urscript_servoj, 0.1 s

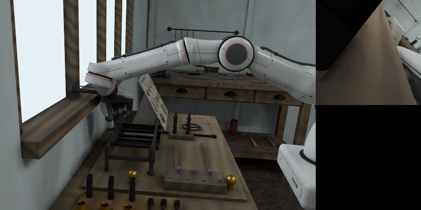R joints -4 62 47 -77 99 72, 798 -126 101, -8 -16 -98, 3 -99 16, 0, tips 25 51 154, 26 80 156, 9 64 89, -14 61 80, -31 59 72. Torso joints 511. Base. Camera 476 891 481, 15 -96 -26, -98 -16 5
servoj([-0.0628, 1.0815, 0.8134, -1.3398, 1.7238, 1.2498])
rq_move(255)
set_thumb([0.025, 0.051, 0.154])
set_index([0.026, 0.080, 0.156])
set_middle([0.009, 0.064, 0.089])
set_ring([-0.014, 0.061, 0.080])
set_little([-0.031, 0.059, 0.072])
set_torso([0.511])
set_base([0.000, 0.000, 0.0000])

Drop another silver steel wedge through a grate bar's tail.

servoj([-0.0603, 1.0837, 0.8140, -1.3373, 1.7177, 1.2539])
set_thumb([0.026, 0.064, 0.148])
set_index([0.028, 0.068, 0.149])
set_middle([0.009, 0.063, 0.090])
set_ring([-0.014, 0.060, 0.080])
set_little([-0.030, 0.059, 0.072])
